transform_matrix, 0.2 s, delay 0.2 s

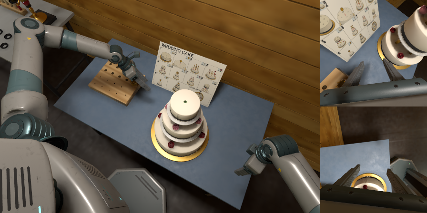R 555 -314 303, 0 2 -100, -100 0 0, 99. L 586 319 204, 26 -45 -86, -50 -82 28, 70. Base. Camera 231 -172 1116, 30 33 -90, 69 -72 -3
right matrix: -0.005 -1.000 0.003 0.555 -1.000 0.005 0.018 -0.314 -0.018 -0.003 -1.000 0.303; gripper: 0.099
left matrix: 0.827 -0.499 0.260 0.586 -0.356 -0.821 -0.446 0.319 0.436 0.277 -0.856 0.204; gripper: 0.070
base: 0.000 0.000 0.000

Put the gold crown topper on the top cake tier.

right matrix: -0.004 -1.000 0.001 0.555 -1.000 0.004 0.004 -0.317 -0.004 -0.001 -1.000 0.303
left matrix: 0.954 -0.216 0.208 0.592 -0.157 -0.951 -0.265 0.376 0.255 0.220 -0.942 0.173
